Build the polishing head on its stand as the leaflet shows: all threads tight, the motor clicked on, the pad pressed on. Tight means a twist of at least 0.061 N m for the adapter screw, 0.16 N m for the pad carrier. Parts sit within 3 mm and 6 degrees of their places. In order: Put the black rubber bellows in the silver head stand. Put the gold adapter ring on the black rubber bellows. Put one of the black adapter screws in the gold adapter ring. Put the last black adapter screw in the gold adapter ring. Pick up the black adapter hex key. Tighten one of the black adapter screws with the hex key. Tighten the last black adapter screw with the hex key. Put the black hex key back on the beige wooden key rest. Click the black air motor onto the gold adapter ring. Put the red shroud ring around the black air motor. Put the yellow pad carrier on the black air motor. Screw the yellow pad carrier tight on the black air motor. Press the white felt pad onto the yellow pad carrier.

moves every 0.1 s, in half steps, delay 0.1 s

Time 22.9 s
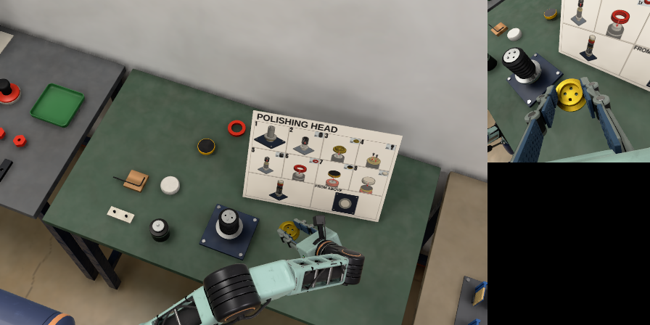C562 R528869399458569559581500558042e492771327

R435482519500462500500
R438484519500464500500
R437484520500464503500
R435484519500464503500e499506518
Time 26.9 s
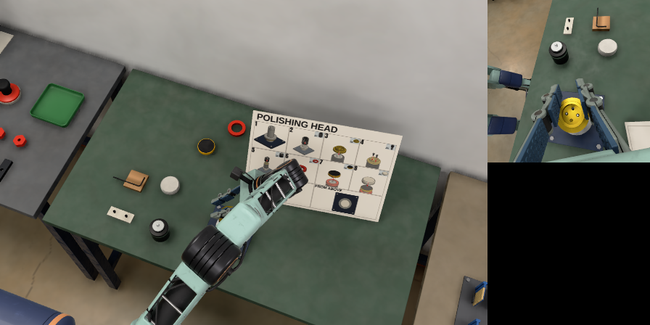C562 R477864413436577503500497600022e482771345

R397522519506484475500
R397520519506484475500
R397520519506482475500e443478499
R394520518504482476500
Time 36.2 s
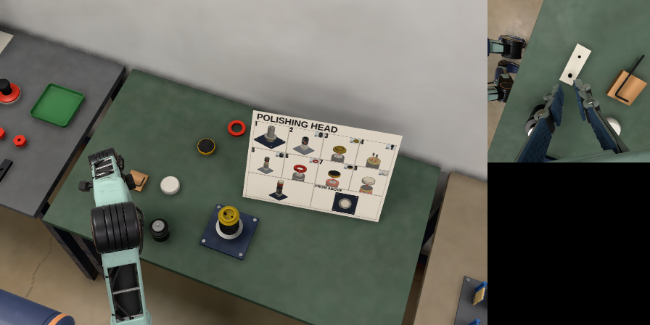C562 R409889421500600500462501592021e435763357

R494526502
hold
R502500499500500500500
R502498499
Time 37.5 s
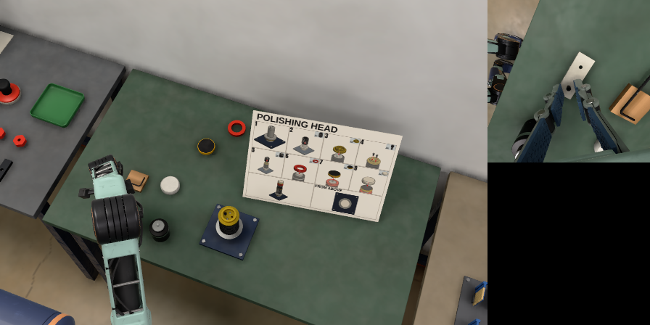C562 R407897422500600500459500591021e433767363

hold
hold
R500500500500500500486
hold
hold
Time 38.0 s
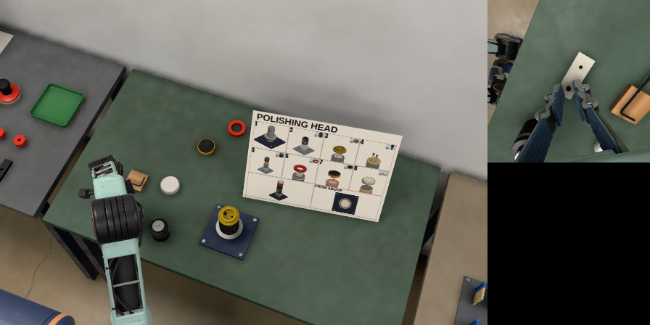C562 R407897422500600500459500591015e433767363

hold
hold
hold
R500476500500500500497
R503450500500502500500
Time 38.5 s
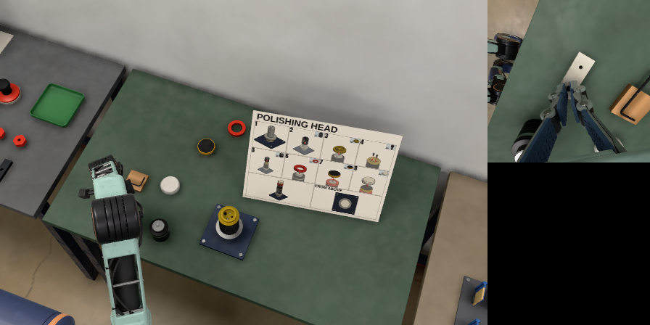C562 R408897421500600500459500591008e433767363

R516428497500510500500
R532424495500518500500e518472452
R558434492500522500500
R581452486498522501500
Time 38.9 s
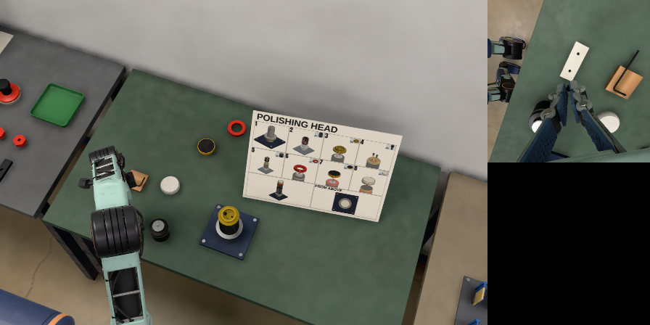C562 R412881421500600501468500595007e436761354

R593464485498522501500
R594470483499522498500
R598470485499524498500
R596472485499522498500
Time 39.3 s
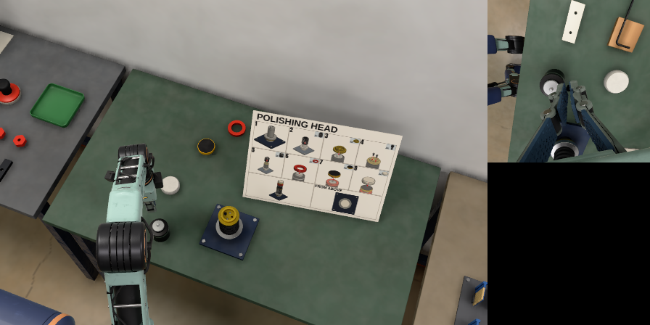C562 R430874418500600500483500598007e440757344

R597474484499522498500
R597476484500522500500
R597474484500522500500
R597474484499522498500
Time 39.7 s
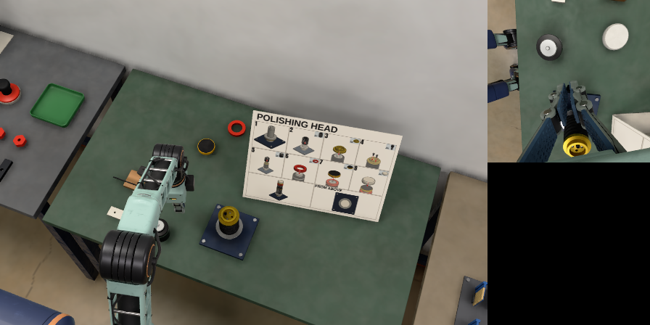C562 R455867415499600500502500600007e444755339

R597474484499522498500
R596476485499520498500
R596478485499520498500
R586486485499520498500
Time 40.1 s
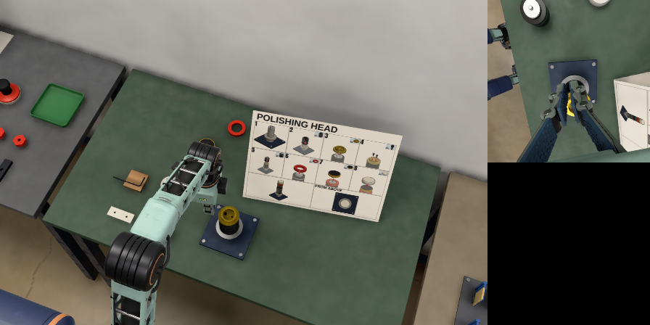C562 R476861412500600500518500598007e448755337

R561504490500516500500
R539518494502512499500
R519516498500506497500
R504506499499502498500
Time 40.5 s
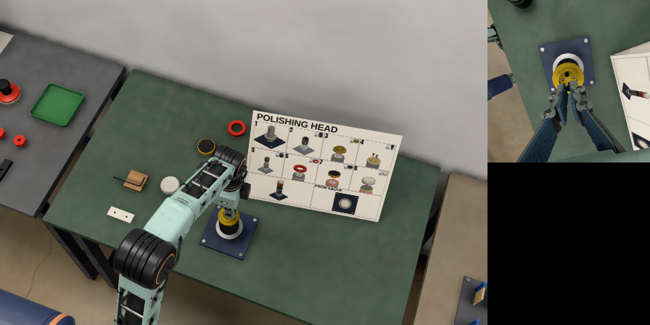C562 R488863410499600500529500596007e452756338

hold
hold
R498506501502500499500
R498514501503500497500
R498516501
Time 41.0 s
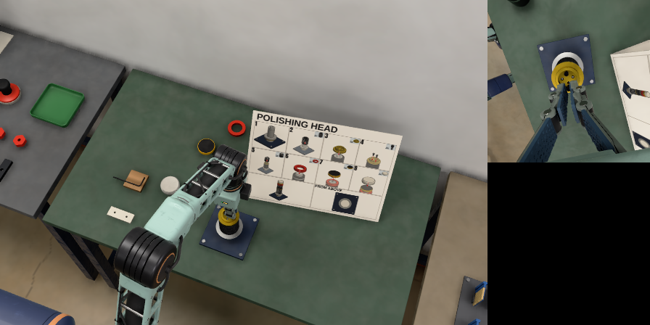C562 R488863410500600500529500596007e452756339

R500512500
R500510500
R500510500
R500506500
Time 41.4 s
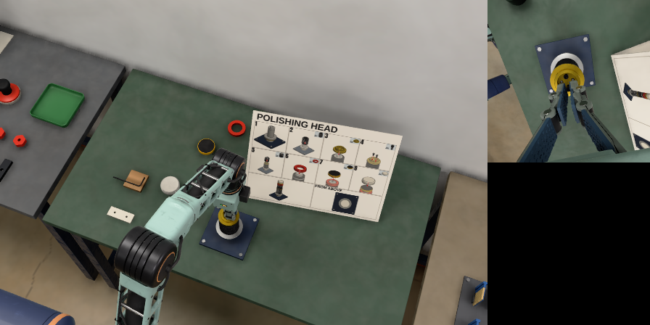C562 R488867410501600501529499596007e452756339

hold
hold
R500502500500500500511
hold
hold
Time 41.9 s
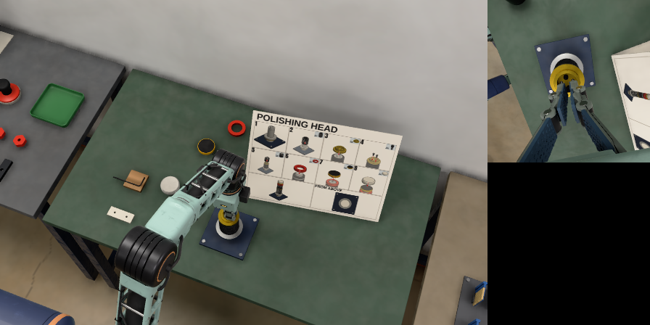C562 R488867410501600501529499596009e452756340

hold
hold
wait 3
R488490504501500504504
R472480513503500510500
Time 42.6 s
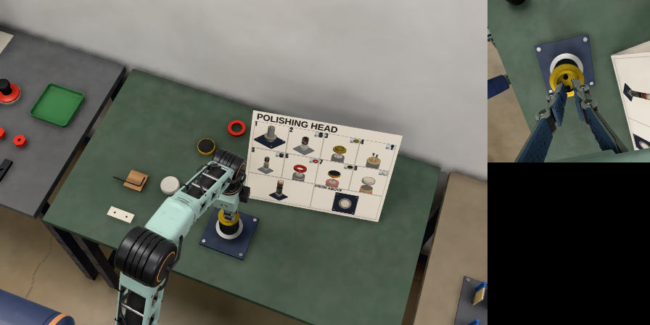C562 R488867410501600501529499596017e452756340

R446490528507502518500
R420512541508502527500
R409524547509500531500e519510518
R408524545511502532500
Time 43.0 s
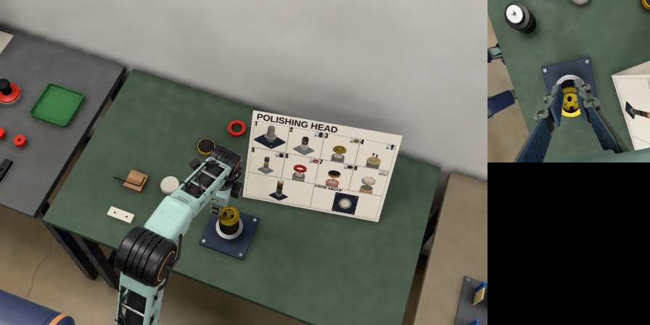C562 R476866416488599505530499595022e452757340

R408524545512502531500
R407524547512502531500
R405524548511502532500
R408524545511502532500
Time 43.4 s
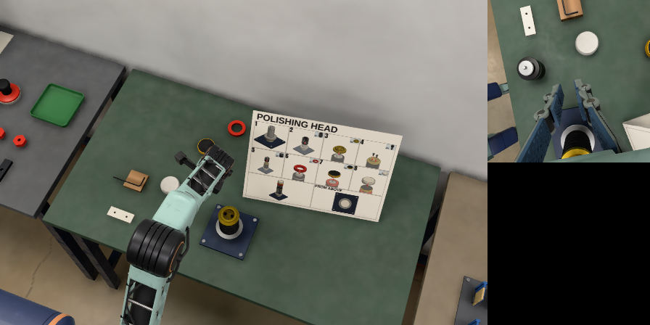C562 R456871426465593513532499595022e456760346

R409524547513502533500
R407522547513502533500
R407524547512502531500
R407524547512502531500
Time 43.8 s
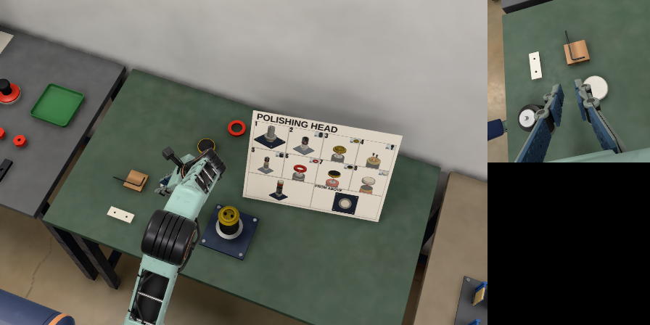C562 R435876435444581520533499594022e462765353

R409522547513502533500e547550542
R408524545512502534500e552560546
R414530543512502531500
R422534540511504530500
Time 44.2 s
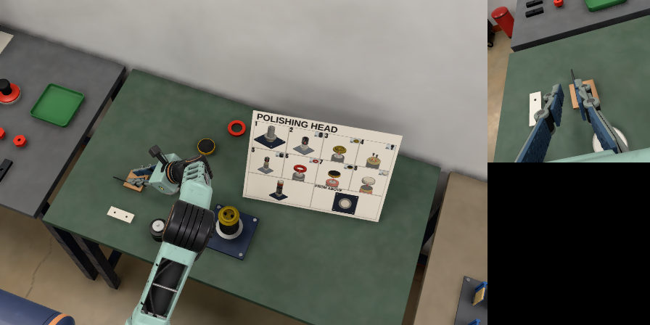C562 R415881445427563526534500594022e470776363

R446540528509504524500
R473540514507502515500
R489524506
R498508501
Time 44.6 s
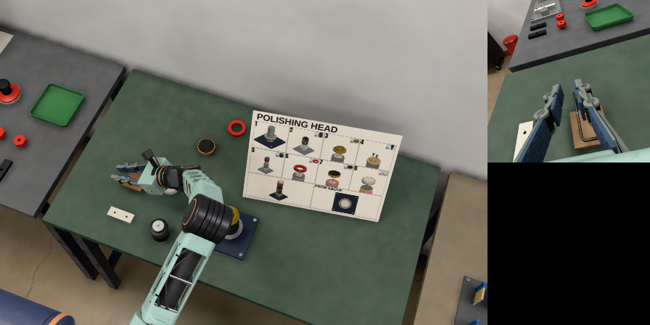C562 R403888451418549530535501594022e479791373

hold
hold
R498516501
R497530503501500502500
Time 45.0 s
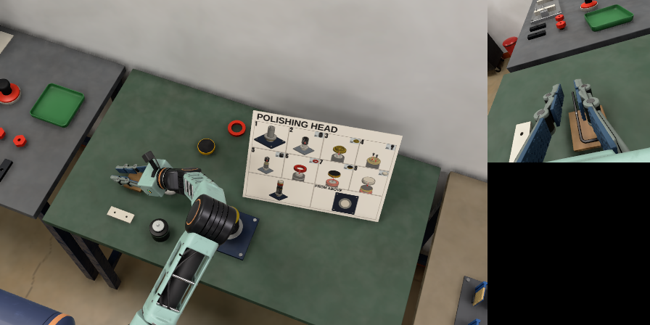C562 R402890452418547531536500593022e479792373

R497532503
R497528500
R497522500
R500518500
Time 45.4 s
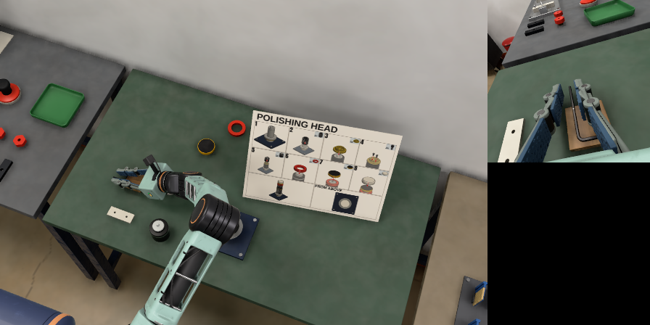C562 R401896452417546532536500593022e481798376

hold
hold
R500500500
hold
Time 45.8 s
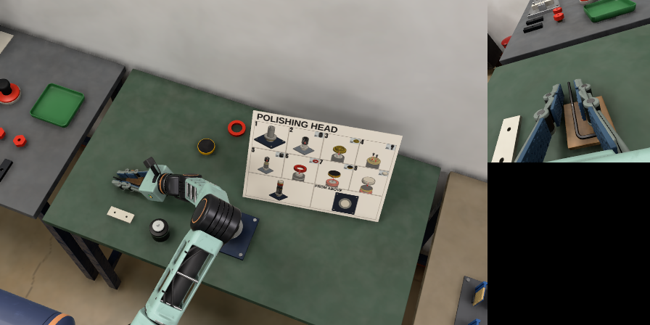C562 R401899452417546532536500593022e482800377

R500500500500500500478
hold
hold
hold
hold
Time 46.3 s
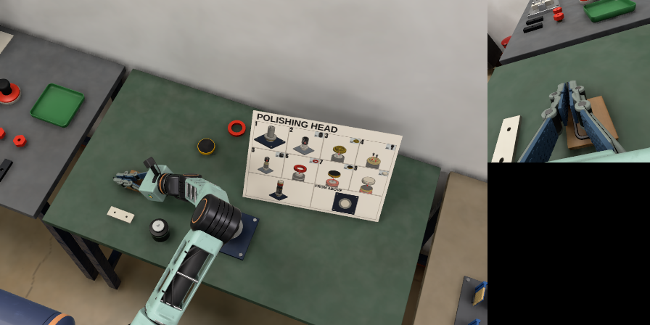C562 R401899452417546532536500593004e482800377

hold
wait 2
R502474499
R507448497501498494500
R529444485499496483500
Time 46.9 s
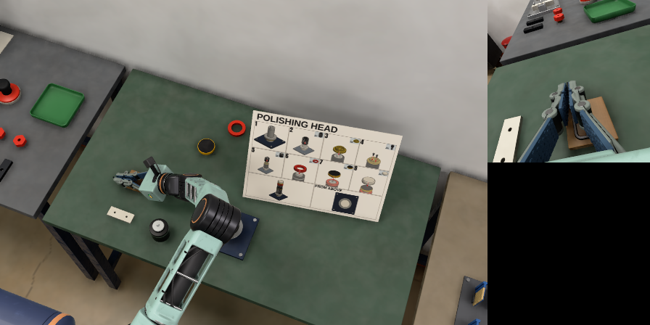C562 R401897452417546532536500593004e481798376

R550454473496492473500
R563462467495490465500
R565470466496488463500
R565474466496488463500
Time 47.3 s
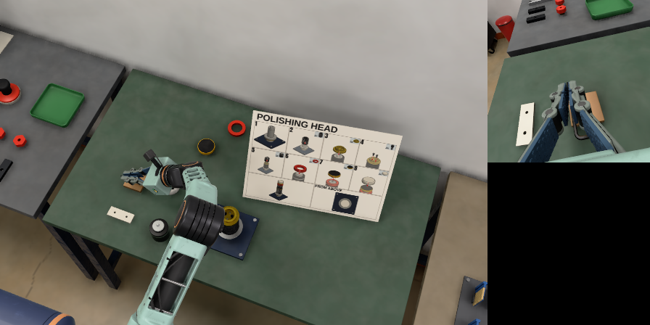C562 R411886447426561528531495595004e472780367

R565474466494490464500
R563474467494490464500
R565474466496490463500
R566474465496488463500
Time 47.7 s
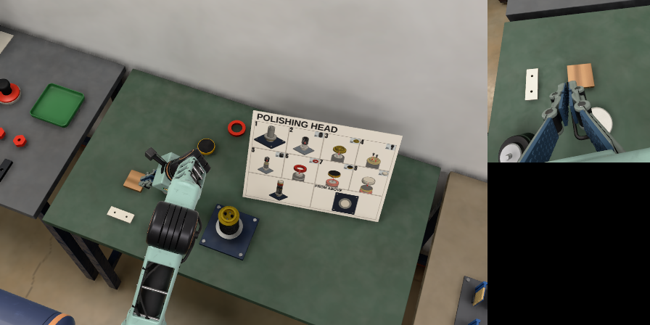C562 R425880440444580521521490597004e461768358

R566472465496488463500
R565472466494490464500
R565474466494490464500
R566474467496490463500
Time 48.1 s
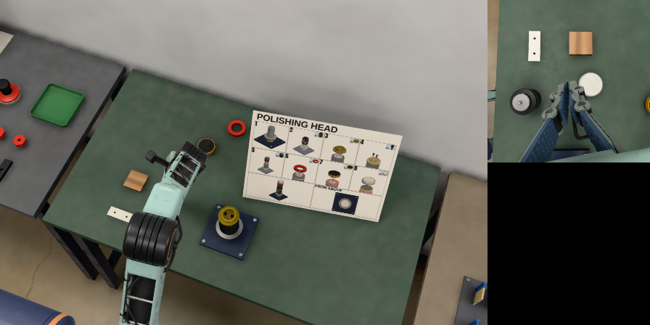C562 R440874432466593515511488599004e452760349

R568472466494490461500
R565472466494490461500
R565474466496490463500
R565474466496490463500
